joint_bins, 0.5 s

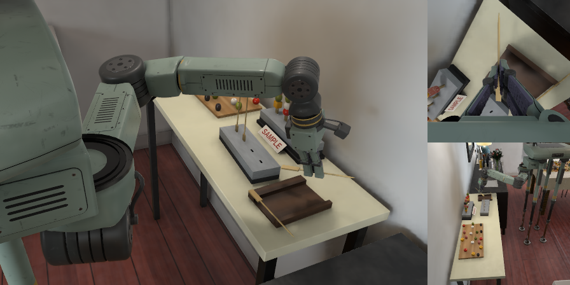R joints -70 98 80 112 90 81 13, 741 95 88, 32 -3 -95, -79 -56 -25, 2. Torso joints 597. Base. Camera 182 -425 598, 41 74 -53, 88 -47 4

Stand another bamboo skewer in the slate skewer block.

87 113 115 163 159 99 77 0 128 128 128 128
